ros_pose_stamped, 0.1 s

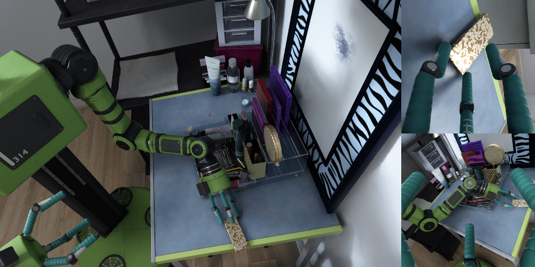R 412 -42 1132, 16 98 -7, 98 -15 14, 102. L 548 216 777, 69 -42 -59, 50 -31 81, 48. Camera 772 -22 1619, -46 41 -78, 78 61 -14
right_pose: {position: {x: 0.4117, y: -0.0423, z: 1.1316}, orientation: {x: -0.522, y: -0.513, z: -0.549, w: 0.405}}
right_gripper: {position: 0.1019}
left_pose: {position: {x: 0.5483, y: 0.2163, z: 0.7765}, orientation: {x: 0.778, y: 0.435, z: 0.221, w: 0.395}}
left_gripper: {position: 0.0480}

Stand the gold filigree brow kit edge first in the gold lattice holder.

right_pose: {position: {x: 0.4119, y: -0.0423, z: 1.1315}, orientation: {x: -0.522, y: -0.513, z: -0.549, w: 0.405}}
left_pose: {position: {x: 0.5482, y: 0.2163, z: 0.7775}, orientation: {x: 0.778, y: 0.436, z: 0.221, w: 0.395}}
left_gripper: {position: 0.0390}
